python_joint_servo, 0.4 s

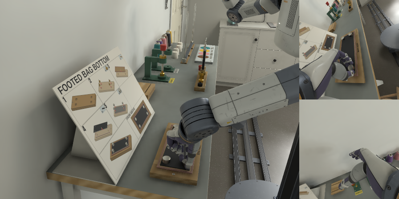R joints 39 64 4 117 -113 84 -91, 544 -362 459, 49 66 -57, 75 -65 -11, 96, tips 15 -12 123, 21 106 124, 4 106 125, -13 107 122, -28 104 102. L joints 72 67 -99 70 134 -61 -97, 503 433 42, 0 0 -100, -19 98 0, 16, tips 15 -31 125, 24 -62 126, 6 -62 126, -10 -40 66, -22 -39 59. Torso joints 782. Base. Camera 576 1036 515, 5 -90 -43, -100 -6 2
right.servo_j([0.678, 1.112, 0.064, 2.033, -1.971, 1.461, -1.586])
right.gripper.move(0.096)
right.move_thumb(0.015, -0.012, 0.123)
right.move_index(0.021, 0.106, 0.124)
right.move_middle(0.004, 0.106, 0.125)
right.move_ring(-0.013, 0.107, 0.122)
right.move_little(-0.028, 0.104, 0.102)
left.servo_j([1.248, 1.172, -1.731, 1.217, 2.345, -1.060, -1.697])
left.gripper.move(0.016)
left.move_thumb(0.015, -0.031, 0.125)
left.move_index(0.024, -0.062, 0.126)
left.move_middle(0.006, -0.062, 0.126)
left.move_ring(-0.010, -0.040, 0.066)
left.move_little(-0.022, -0.039, 0.059)
torso.move(0.782)
base.move(0.000, 0.000, 0.000)

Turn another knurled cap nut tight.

right.servo_j([0.675, 1.113, 0.068, 2.033, -1.970, 1.460, -1.587])
left.servo_j([1.247, 1.140, -1.719, 1.172, 2.334, -1.141, -1.779])
left.gripper.move(0.000)
left.move_thumb(0.018, -0.060, 0.113)
left.move_index(0.021, -0.048, 0.121)
left.move_middle(0.005, -0.047, 0.119)
left.move_ring(-0.010, -0.040, 0.061)
left.move_little(-0.021, -0.039, 0.056)
